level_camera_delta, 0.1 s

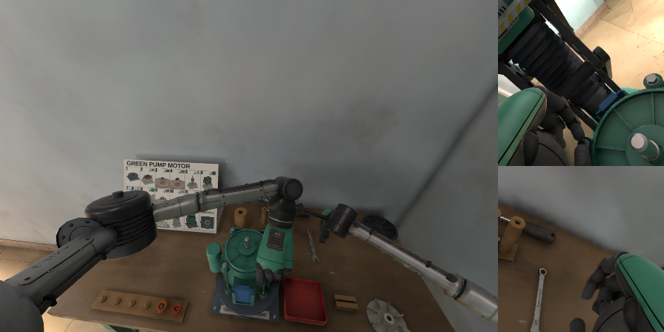R 253 549 386, 0 100 0, 44 0 90, 12, tips 17 28 106, 17 66 108, 6 43 74, -10 40 66, -21 39 60. L 42 479 230, 1 100 0, 31 -1 95, 0, tips 17 -36 106, 19 -56 108, 7 -45 62, -10 -43 56, -22 -42 51. Base. Camera 693, 0 57 82, 100 0 0

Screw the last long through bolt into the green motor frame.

R500500500500500500501t499500500i500500500m500500500l500500500 L500501500501542501501t501492496i501509495m500500500r499500500l500500500 B500500500
